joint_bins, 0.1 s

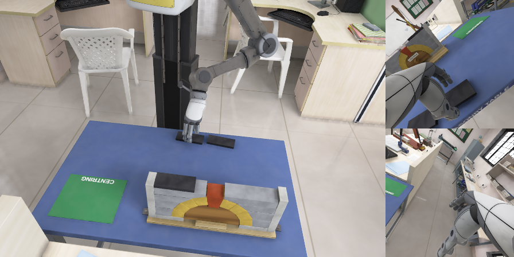R joints 44 106 -33 122 -93 61 -140, 488 -377 495, 0 0 -100, 100 0 0, 104, tips 9 -10 133, 25 112 135, 7 113 135, -11 113 131. L joints -20 39 -38 119 -18 -59 66, 354 292 33, 0 0 -100, -98 -19 0, 63, tips 12 -11 134, 26 -90 135, 7 -90 135, -11 -43 71. Torso joints 906. Base. Camera 1141 606 799, -70 -27 -66, -39 92 4

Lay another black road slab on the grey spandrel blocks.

128 128 128 128 128 128 128 255 128 128 128 128 128 128 128 128 128 128 128 128 128 127 128 124 127 131 129 145 128 126 128 128 129 128 128 129 128 128 128 128 128 128 128 128
